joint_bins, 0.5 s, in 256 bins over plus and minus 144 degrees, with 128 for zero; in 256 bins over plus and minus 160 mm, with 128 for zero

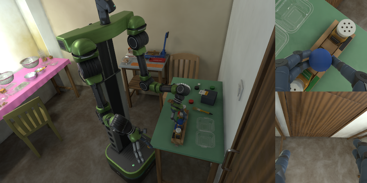R joints 20 0 129 37 -112 51, 524 -299 241, 69 -13 -72, 27 -87 41, 126, tips 0 -75 146, 12 74 147, -12 74 147. L joints -2 1 107 44 -108 63, 501 115 107, 34 -17 -93, -56 -82 -6, 35, tips 0 27 145, 12 -27 147, -12 -25 146. Torso joints 657. Base. Camera 918 -688 1091, -56 56 -61, 76 64 -11

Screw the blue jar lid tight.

128 128 128 128 128 128 255 128 128 128 128 128 128 128 128 128 128 128 128 128 128 128 92 128 146 132 128 111 131 128 114 130 128 128 128 128
